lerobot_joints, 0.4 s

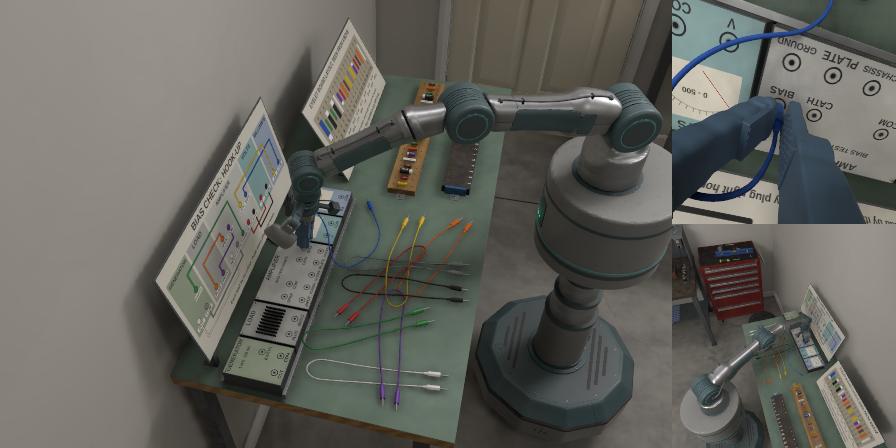R joints -30 72 39 -3 63 27, 722 383 84, 11 0 -99, -8 100 -1, 8. Torso joints 267. Base. Camera 214 1368 1328, 27 -63 -73, -94 -34 -5
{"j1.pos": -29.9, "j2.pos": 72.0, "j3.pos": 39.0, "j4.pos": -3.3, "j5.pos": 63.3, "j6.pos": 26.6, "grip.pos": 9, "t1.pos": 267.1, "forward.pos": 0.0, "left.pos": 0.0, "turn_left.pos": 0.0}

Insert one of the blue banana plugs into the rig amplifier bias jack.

{"j1.pos": -30.2, "j2.pos": 70.5, "j3.pos": 44.4, "j4.pos": -4.7, "j5.pos": 57.2, "j6.pos": 27.8, "grip.pos": 0, "t1.pos": 267.0, "forward.pos": 0.0, "left.pos": 0.0, "turn_left.pos": 0.0}
